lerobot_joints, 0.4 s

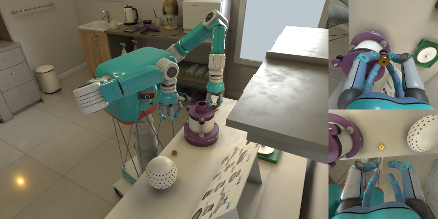R joints 107 60 -73 110 -66 94 22, 402 -164 224, 0 0 -100, -61 -79 0, 31, tips 0 -23 123, 22 0 124, 0 22 123, -22 0 123. L joints 133 42 -117 97 -47 64 132, 451 98 176, 2 -1 -100, 28 96 -1, 24, tips 0 20 124, 18 0 124, 0 -17 123, -19 0 124. Torso joints 346. Base. Camera 961 -734 783, -60 58 -55, 72 69 -6
{"right_j1.pos": 107.0, "right_j2.pos": 59.9, "right_j3.pos": -72.6, "right_j4.pos": 109.8, "right_j5.pos": -66.0, "right_j6.pos": 94.3, "right_j7.pos": 21.9, "right_grip.pos": 25, "right_thumb_x.pos": 0.0, "right_thumb_y.pos": -22.6, "right_thumb_z.pos": 123.0, "right_index_x.pos": 22.2, "right_index_y.pos": 0.0, "right_index_z.pos": 123.7, "right_middle_x.pos": 0.0, "right_middle_y.pos": 22.2, "right_middle_z.pos": 123.2, "right_ring_x.pos": -22.1, "right_ring_y.pos": 0.0, "right_ring_z.pos": 122.6, "left_j1.pos": 133.1, "left_j2.pos": 42.3, "left_j3.pos": -116.6, "left_j4.pos": 97.0, "left_j5.pos": -47.0, "left_j6.pos": 64.0, "left_j7.pos": 132.5, "left_grip.pos": 19, "left_thumb_x.pos": 0.0, "left_thumb_y.pos": 19.7, "left_thumb_z.pos": 124.2, "left_index_x.pos": 18.0, "left_index_y.pos": 0.0, "left_index_z.pos": 123.8, "left_middle_x.pos": 0.0, "left_middle_y.pos": -17.4, "left_middle_z.pos": 122.8, "left_ring_x.pos": -18.6, "left_ring_y.pos": 0.0, "left_ring_z.pos": 123.8, "t1.pos": 346.1, "forward.pos": 0.0, "left.pos": 0.0, "turn_left.pos": 0.0}

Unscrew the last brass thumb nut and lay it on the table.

{"right_j1.pos": 107.0, "right_j2.pos": 59.9, "right_j3.pos": -72.6, "right_j4.pos": 109.8, "right_j5.pos": -66.1, "right_j6.pos": 94.2, "right_j7.pos": 21.9, "right_grip.pos": 25, "right_thumb_x.pos": 0.0, "right_thumb_y.pos": -22.7, "right_thumb_z.pos": 123.0, "right_index_x.pos": 22.3, "right_index_y.pos": 0.0, "right_index_z.pos": 123.6, "right_middle_x.pos": 0.0, "right_middle_y.pos": 21.7, "right_middle_z.pos": 123.2, "right_ring_x.pos": -21.6, "right_ring_y.pos": 0.0, "right_ring_z.pos": 122.6, "left_j1.pos": 125.6, "left_j2.pos": 45.0, "left_j3.pos": -106.2, "left_j4.pos": 96.6, "left_j5.pos": -54.7, "left_j6.pos": 70.5, "left_j7.pos": 85.6, "left_grip.pos": 25, "left_thumb_x.pos": 0.0, "left_thumb_y.pos": 22.6, "left_thumb_z.pos": 123.2, "left_index_x.pos": 23.6, "left_index_y.pos": 0.0, "left_index_z.pos": 123.4, "left_middle_x.pos": 0.0, "left_middle_y.pos": -22.1, "left_middle_z.pos": 122.8, "left_ring_x.pos": -22.6, "left_ring_y.pos": 0.0, "left_ring_z.pos": 123.3, "t1.pos": 346.4, "forward.pos": 0.1, "left.pos": 0.0, "turn_left.pos": 0.0}
